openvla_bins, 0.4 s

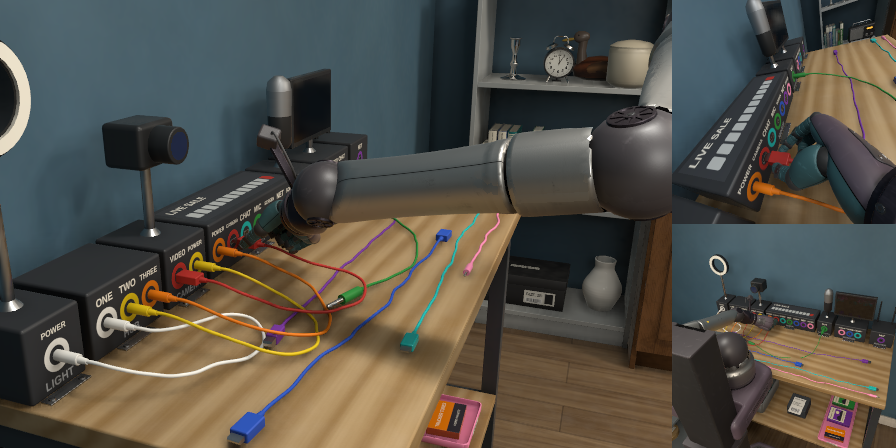R -123 22 1028, -72 48 49, 42 -26 87, 6, tips 15 32 124, 15 62 126, 7 45 62, -10 43 55, -23 42 50. Base. Camera 1196, 0 -95 -32

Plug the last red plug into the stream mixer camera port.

123 128 128 128 128 128 0 128 129 128 128 127 127 128 128 128 128 128 128 128 128 128 128 128 128
